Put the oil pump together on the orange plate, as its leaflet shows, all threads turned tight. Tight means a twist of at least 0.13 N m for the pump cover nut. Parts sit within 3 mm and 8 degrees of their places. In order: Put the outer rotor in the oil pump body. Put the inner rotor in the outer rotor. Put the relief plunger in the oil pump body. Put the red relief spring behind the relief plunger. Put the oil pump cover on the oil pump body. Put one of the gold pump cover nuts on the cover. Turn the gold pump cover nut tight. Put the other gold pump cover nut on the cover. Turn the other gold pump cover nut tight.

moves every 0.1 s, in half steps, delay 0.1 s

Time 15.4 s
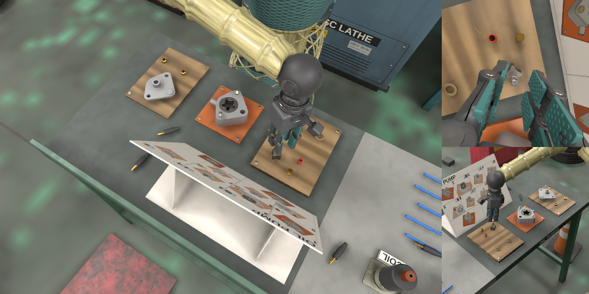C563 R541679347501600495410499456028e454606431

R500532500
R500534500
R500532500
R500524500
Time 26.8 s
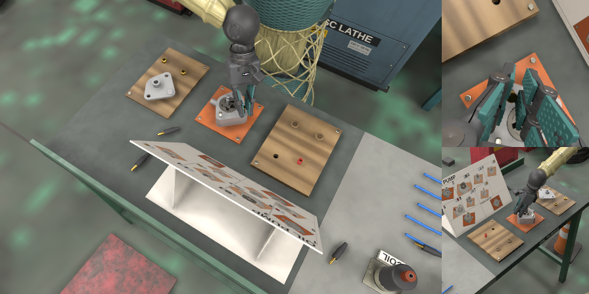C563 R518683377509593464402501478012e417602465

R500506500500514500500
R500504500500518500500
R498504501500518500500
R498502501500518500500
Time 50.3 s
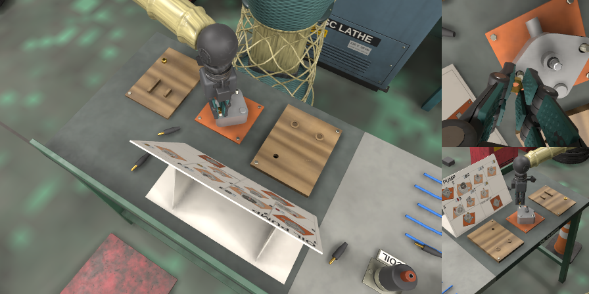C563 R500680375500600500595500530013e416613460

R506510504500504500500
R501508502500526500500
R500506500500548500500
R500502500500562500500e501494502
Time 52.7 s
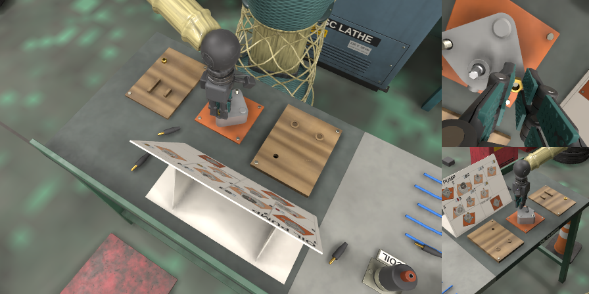C563 R501684376500600501451501413013e423596462

R500500500499608503500
R500498500501608502500
R500498500500608500500
R500498500498608501500
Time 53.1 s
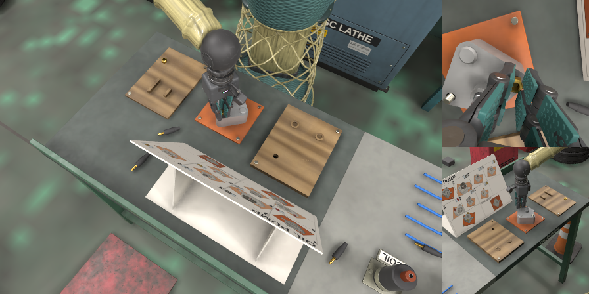C563 R501684376500600501403500474013e428588463

R500498500499610503500
R500498500501612502500
R500498500500612500500
R500498500501614502500
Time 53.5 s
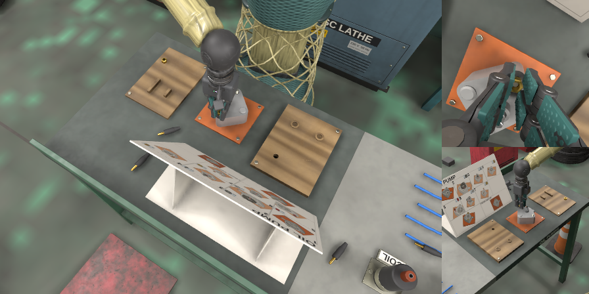C563 R501685376500600501415500553013e435579464

R500498500501614502500
R500498500499612503500
R500498500499616503500
R500498500501618502500
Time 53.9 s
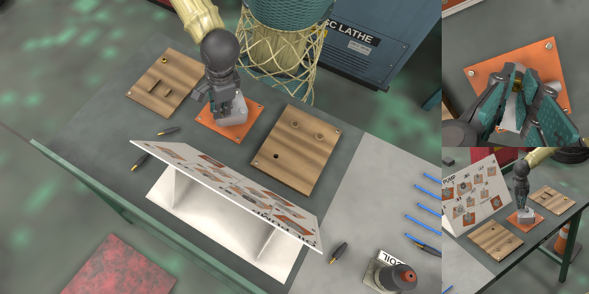C563 R501685376500600501483500598013e445568465

R500498500501616502500
R500498500499582503500
R500498500499536503500
hold
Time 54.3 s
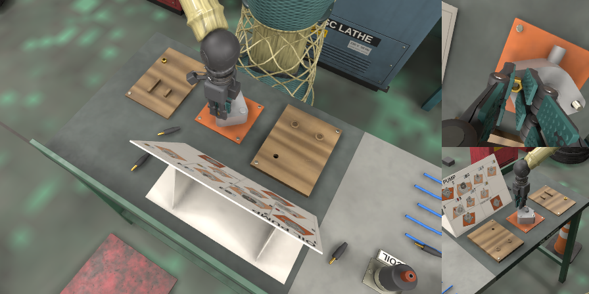C563 R501685376500600500550500587013e455561465

hold
R500498500500500500510
R500498500500500500508
hold
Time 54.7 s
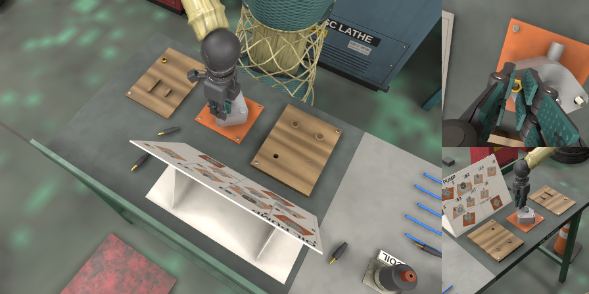C563 R501685376500600501551499586019e455561465

hold
R503496501501496502500
R503486501500486500500
R500480500500466500500
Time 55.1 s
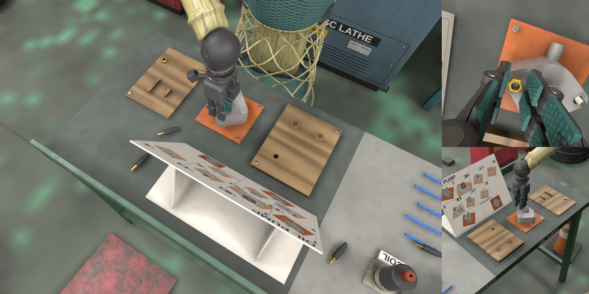C563 R501684376499600501549500587021e455561466

R500486500500428500500
R500496500502396499500
R500500500502384499500
R498502501500384500500
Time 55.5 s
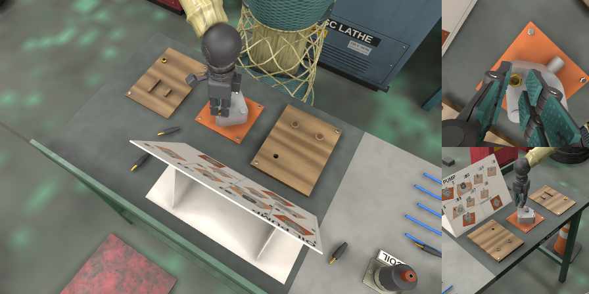C563 R501681376500600501492499600021e443569466

R501500502500386500500
R502500499500386500500
R501500497502388499500
R500502500502390499500
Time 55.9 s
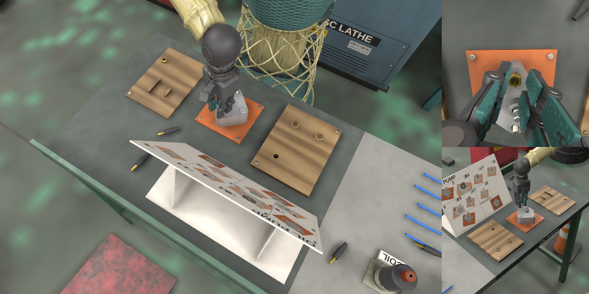C563 R501681376499600500420499560021e433580464

R501500502502390499500
R501500502500390500500
R500500500499390498500
R500502500502392499500
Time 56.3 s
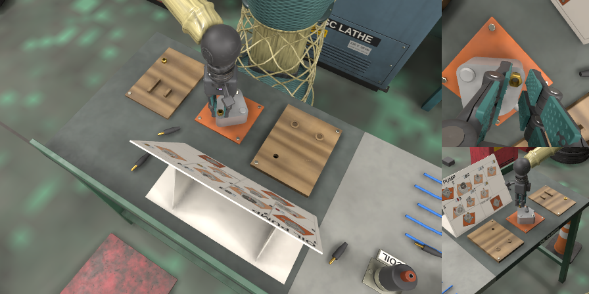C563 R501681376499600501401500483021e427589463

R500500500502390499500
R502500499500390500500
R503500501500390500500
R500500500500394500500
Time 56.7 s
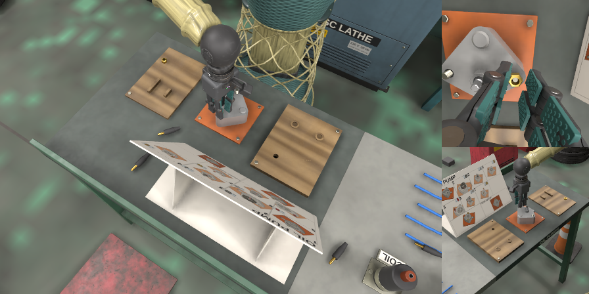C563 R501681376500600501444500417021e422597462

R500500500502394499500
R502500499502396499500
R502500499500394500500
R500500500500396500500
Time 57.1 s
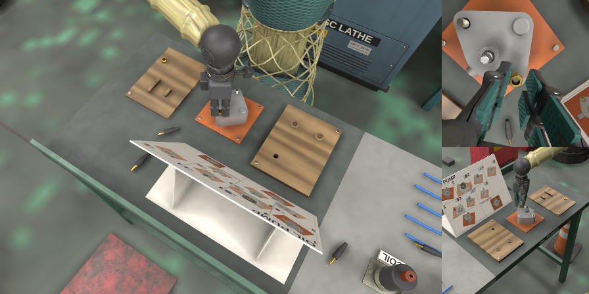C563 R501681376500600501519501402021e420603461

R501500502500396500500e486534497
R503500501502394499500
R500500500502394499500
R500500500500398500500
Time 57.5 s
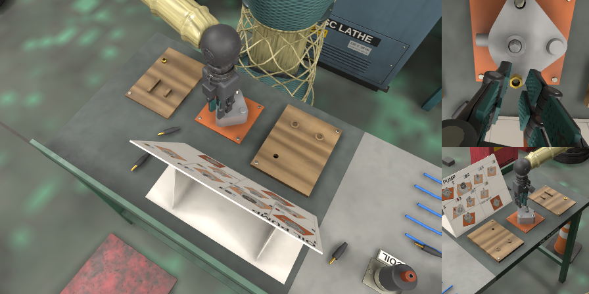C563 R501681376500600501583501444021e417609460

R500510500500416500500
R500518500500436500500
R502516499500464500500
R502506499500488500479
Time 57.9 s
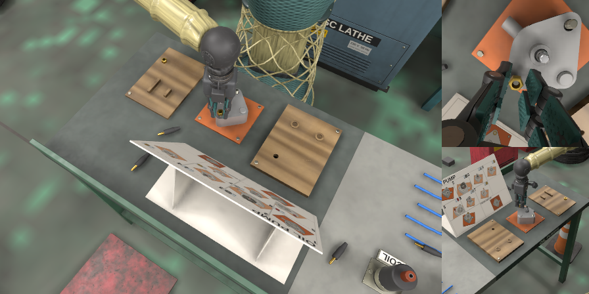C563 R501684376500600501600500497021e416613460

hold
hold
hold
R501500502500508500500
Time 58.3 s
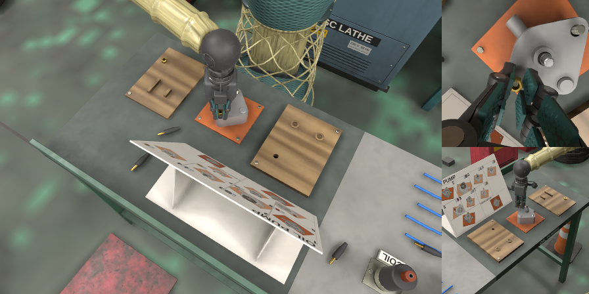C563 R501684376500600501600500499013e416613460

R500500500500544500500
R500500500500584500500
R500500500500604500500e505482502
R500500500500606500500
